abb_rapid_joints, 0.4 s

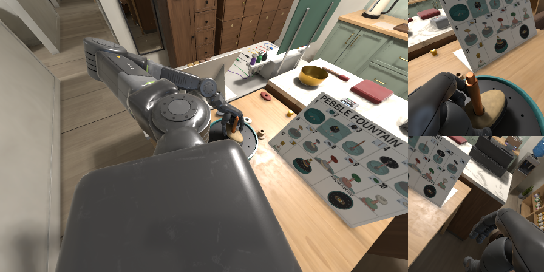R joints 93 89 -74 129 -85 68 -155, 348 -299 303, -4 13 -99, 94 33 0, 30, tips 15 24 124, 24 69 125, 6 70 125, -10 40 66, -22 40 60. L joints 88 122 -116 129 107 -32 -7, 221 371 118, -4 -47 -88, -100 5 2, 33, tips 16 -13 124, 15 -79 125, 6 -45 63, -10 -43 56, -22 -42 51. Torso joints 385. Base. Head 75 56. Camera 6 68 604, 15 53 -83, 96 -26 0
T_ROB_R: MoveAbsJ [93.0,89.4,-73.9,128.7,-85.0,67.5,-155.3], vmax, fine, tool0;
T_ROB_R: g_MoveTo 30.3;
T_ROB_R: Set_thumb [15.1,24.1,124.2];
T_ROB_R: Set_index [23.7,69.2,125.3];
T_ROB_R: Set_middle [6.2,69.5,125.4];
T_ROB_R: Set_ring [-9.8,40.4,65.7];
T_ROB_R: Set_little [-21.6,39.6,59.5];
T_ROB_L: MoveAbsJ [87.8,122.4,-115.8,129.2,107.2,-31.8,-7.1], vmax, fine, tool0;
T_ROB_L: g_MoveTo 33.3;
T_ROB_L: Set_thumb [16.2,-13.4,124.4];
T_ROB_L: Set_index [15.0,-78.7,125.5];
T_ROB_L: Set_middle [6.1,-44.7,62.7];
T_ROB_L: Set_ring [-9.8,-42.8,56.0];
T_ROB_L: Set_little [-22.0,-42.2,50.6];
Set_torso [384.7];
Set_base [0.0,0.0,0.0];
Set_head [74.8,56.3];

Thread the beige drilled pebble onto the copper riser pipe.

T_ROB_R: MoveAbsJ [93.0,89.3,-73.9,128.7,-85.0,67.5,-155.3], vmax, fine, tool0;
T_ROB_R: Set_thumb [15.0,23.5,123.9];
T_ROB_R: Set_index [23.7,68.9,125.3];
T_ROB_R: Set_ring [-9.8,40.4,65.5];
T_ROB_R: Set_little [-21.6,39.7,59.3];
T_ROB_L: MoveAbsJ [87.6,122.3,-115.6,129.2,106.9,-31.9,-6.7], vmax, fine, tool0;
T_ROB_L: g_MoveTo 33.6;
T_ROB_L: Set_thumb [16.1,-12.3,124.4];
T_ROB_L: Set_index [15.0,-79.9,125.5];
T_ROB_L: Set_middle [6.1,-44.8,62.6];
T_ROB_L: Set_ring [-10.0,-42.2,55.8];
T_ROB_L: Set_little [-21.7,-42.2,50.5];
Set_base [-0.2,-0.1,0.0];
